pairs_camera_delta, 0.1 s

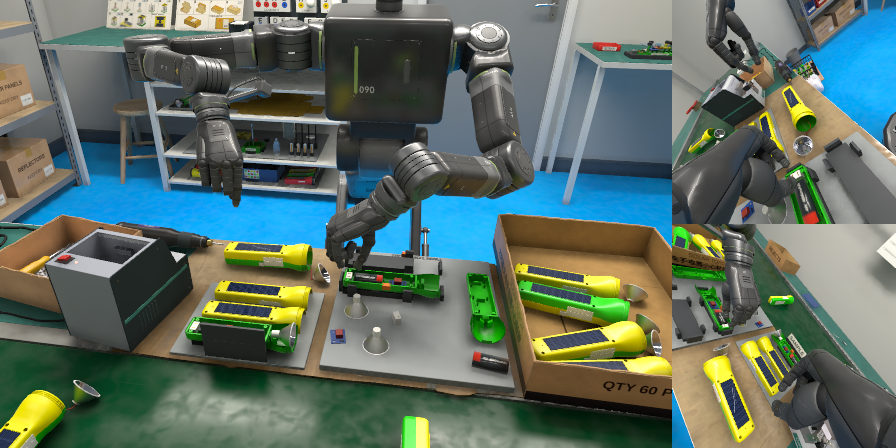R -189 -51 909, 0 87 50, 33 47 -82, 5, tips 15 33 125, 16 61 126, 6 44 74, -10 40 66, -21 39 60. L 24 70 892, -1 86 52, 99 8 -11, 6, tips 15 -32 124, 16 -61 126, 6 -43 74, -10 -40 66, -21 -39 59. Camera 1322, 1 -87 -50

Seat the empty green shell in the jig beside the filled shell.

R: position x=+0 y=+0 z=+0 grip=+1 thumb thumb_x=+0 thumb_y=+0 thumb_z=+0 index index_x=+0 index_y=+0 index_z=+0 middle middle_x=+0 middle_y=+0 middle_z=+0 little little_x=+0 little_y=+0 little_z=+0 | L: position x=+6 y=-1 z=-3 grip=+4 thumb thumb_x=+0 thumb_y=+4 thumb_z=+0 index index_x=-1 index_y=-4 index_z=-1 middle middle_x=+0 middle_y=+0 middle_z=+0 ring ring_x=+0 ring_y=+0 ring_z=-1 little little_x=+0 little_y=+0 little_z=+0
